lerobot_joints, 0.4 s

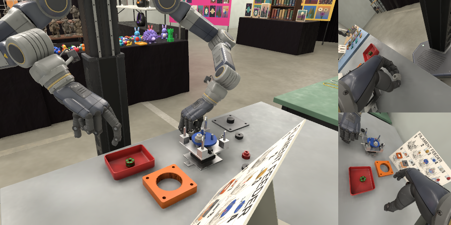R joints 77 57 -87 109 69 -68 -16, 440 -219 167, 0 0 -100, 73 69 0, 86, tips 15 -4 124, 24 97 126, 6 98 126, -10 40 66, -21 39 60. L joints 61 53 -106 88 90 -69 -85, 355 143 18, 0 0 -100, 34 94 0, 18, tips 15 -29 125, 24 -62 126, 7 -62 126, -10 -40 66, -21 -40 59. Torso joints 641. Base. Camera 955 -346 472, -75 49 -44, 55 84 0
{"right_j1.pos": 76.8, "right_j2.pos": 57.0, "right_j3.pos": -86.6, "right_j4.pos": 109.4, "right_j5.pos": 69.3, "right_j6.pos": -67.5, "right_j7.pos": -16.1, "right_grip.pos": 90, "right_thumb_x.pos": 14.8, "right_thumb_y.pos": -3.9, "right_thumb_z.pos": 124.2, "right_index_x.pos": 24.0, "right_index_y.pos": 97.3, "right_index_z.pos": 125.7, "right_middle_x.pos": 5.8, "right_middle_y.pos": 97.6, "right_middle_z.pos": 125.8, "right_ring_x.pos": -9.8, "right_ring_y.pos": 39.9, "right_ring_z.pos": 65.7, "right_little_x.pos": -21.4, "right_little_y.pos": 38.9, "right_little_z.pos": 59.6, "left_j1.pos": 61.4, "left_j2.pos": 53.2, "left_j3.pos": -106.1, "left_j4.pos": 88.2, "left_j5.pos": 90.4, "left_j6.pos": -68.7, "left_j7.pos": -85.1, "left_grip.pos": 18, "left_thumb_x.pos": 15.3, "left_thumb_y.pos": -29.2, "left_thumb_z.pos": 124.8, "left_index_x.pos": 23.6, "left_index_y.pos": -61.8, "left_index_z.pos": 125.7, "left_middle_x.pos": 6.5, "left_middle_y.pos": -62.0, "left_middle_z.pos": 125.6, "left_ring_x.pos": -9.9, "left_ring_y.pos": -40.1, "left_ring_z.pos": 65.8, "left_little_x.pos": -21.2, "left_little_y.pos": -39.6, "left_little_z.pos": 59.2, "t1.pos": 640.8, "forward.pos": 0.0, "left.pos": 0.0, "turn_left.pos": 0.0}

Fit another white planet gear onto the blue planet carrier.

{"right_j1.pos": 76.8, "right_j2.pos": 57.0, "right_j3.pos": -86.6, "right_j4.pos": 109.4, "right_j5.pos": 69.3, "right_j6.pos": -67.5, "right_j7.pos": -16.1, "right_grip.pos": 91, "right_thumb_x.pos": 14.8, "right_thumb_y.pos": -3.8, "right_thumb_z.pos": 124.3, "right_index_x.pos": 24.0, "right_index_y.pos": 97.3, "right_index_z.pos": 125.7, "right_middle_x.pos": 5.7, "right_middle_y.pos": 97.8, "right_middle_z.pos": 125.8, "right_ring_x.pos": -9.8, "right_ring_y.pos": 39.7, "right_ring_z.pos": 66.1, "right_little_x.pos": -21.5, "right_little_y.pos": 39.0, "right_little_z.pos": 59.8, "left_j1.pos": 61.5, "left_j2.pos": 53.3, "left_j3.pos": -106.0, "left_j4.pos": 88.4, "left_j5.pos": 90.4, "left_j6.pos": -68.7, "left_j7.pos": -85.0, "left_grip.pos": 1, "left_thumb_x.pos": 16.1, "left_thumb_y.pos": -43.2, "left_thumb_z.pos": 120.7, "left_index_x.pos": 22.7, "left_index_y.pos": -57.5, "left_index_z.pos": 123.8, "left_middle_x.pos": 5.5, "left_middle_y.pos": -56.7, "left_middle_z.pos": 123.4, "left_ring_x.pos": -9.9, "left_ring_y.pos": -40.6, "left_ring_z.pos": 63.3, "left_little_x.pos": -21.2, "left_little_y.pos": -39.6, "left_little_z.pos": 57.2, "t1.pos": 640.7, "forward.pos": -0.1, "left.pos": 0.1, "turn_left.pos": 0.0}
